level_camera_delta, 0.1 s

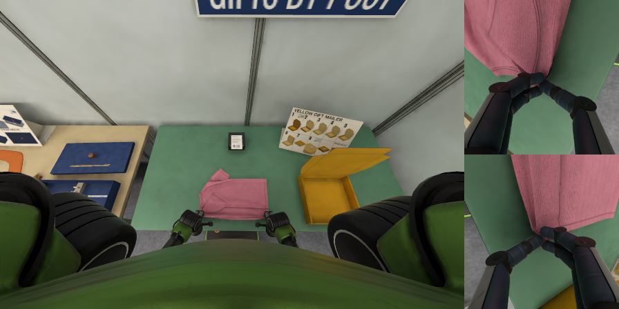R 202 961 101, 0 88 47, 1 -47 88, 0, tips 0 -6 142, 12 7 144, -12 7 144. L -181 961 107, 0 88 47, -1 47 -88, 0, tips 0 5 142, 12 -5 144, -12 -5 144. Base. Head 0 62. Camera 993, 0 88 47, 100 0 0

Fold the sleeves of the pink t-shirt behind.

R500502498499500500500t500517491i500486493m500486493 L500503496499500500500t500483490i500513493m500514493
